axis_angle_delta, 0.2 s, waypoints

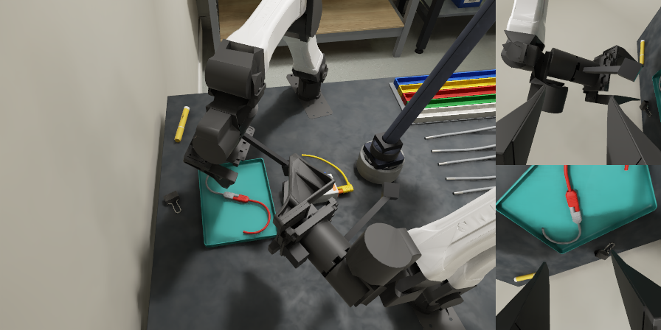R 350 -8 118, 30 -24 -92, 53 85 -5, 75. L 273 126 243, 37 -92 10, 3 -9 -100, 75. Camera 413 436 700, -13 -60 -79, -96 26 -4

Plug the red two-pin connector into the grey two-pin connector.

done
